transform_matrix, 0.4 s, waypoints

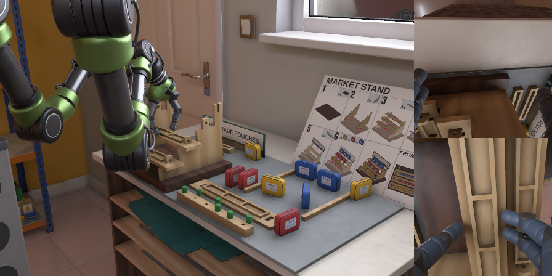R 517 72 996, -2 1 -100, -98 21 2, 45, tips 0 -32 146, 12 31 147, -12 31 147. L 608 299 999, 10 -29 -95, 95 -26 18, 126, tips 0 75 145, 12 -74 147, -12 -74 147. Base. Camera -421 -873 1419, 73 60 -33, 63 -78 -3
right matrix: -0.209 -0.978 -0.017 0.517 -0.978 0.209 0.007 0.072 -0.003 0.018 -1.000 0.996; gripper: 0.045; thumb: 0.000 -0.032 0.146; index: 0.012 0.031 0.147; middle: -0.012 0.031 0.147
left matrix: 0.301 0.948 0.103 0.608 0.922 -0.261 -0.287 0.299 -0.245 0.181 -0.952 0.999; gripper: 0.126; thumb: 0.000 0.075 0.145; index: 0.012 -0.074 0.147; middle: -0.012 -0.074 0.147
base: 0.000 0.000 0.000

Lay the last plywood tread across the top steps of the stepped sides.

right matrix: -0.209 -0.978 -0.016 0.488 -0.978 0.209 0.007 0.013 -0.004 0.017 -1.000 1.040; index: 0.012 0.029 0.147; middle: -0.012 0.029 0.147
left matrix: 0.301 0.948 0.104 0.607 0.922 -0.262 -0.286 0.299 -0.244 0.182 -0.953 0.999
